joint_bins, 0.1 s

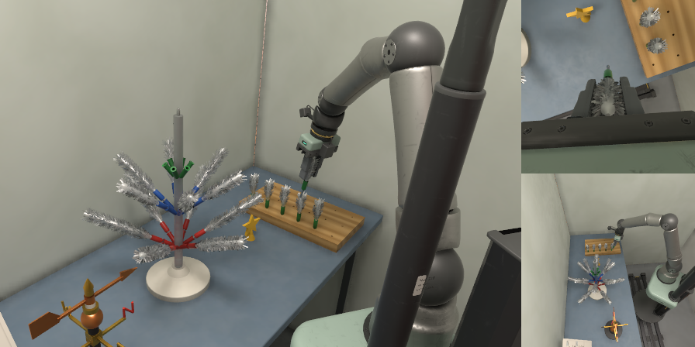R joints -3 20 -9 107 13 46 -32, 547 -14 244, 15 10 -98, 31 -95 -5, 30. Torso joints 547. Base. Camera -441 520 787, 83 -33 -45, -33 -94 8

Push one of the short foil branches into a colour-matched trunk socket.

124 120 131 134 132 124 135 64 128 128 128 128
